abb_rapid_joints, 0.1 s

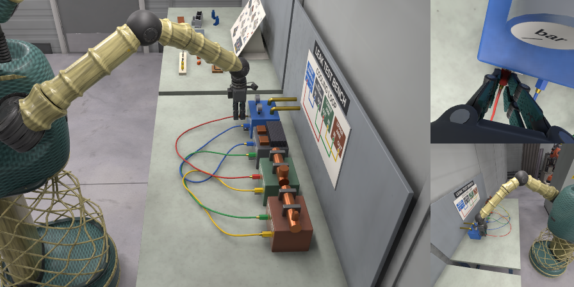R joints 124 -8 12 71 -8 -50 33, 915 -27 907, 5 -1 -100, -26 -97 -1, 17. Torso joints 591. Base. Camera 336 -1465 1938, 25 75 -61, 95 -30 1
MoveAbsJ [124.1,-8.0,11.9,71.1,-8.4,-50.5,33.2], vmax, fine, tool0;
g_MoveTo 17.1;
Set_torso [591.2];
Set_base [0.0,0.0,0.0];

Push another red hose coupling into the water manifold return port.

MoveAbsJ [123.4,-7.8,11.8,69.8,-8.4,-51.0,33.0], vmax, fine, tool0;
g_MoveTo 0.0;
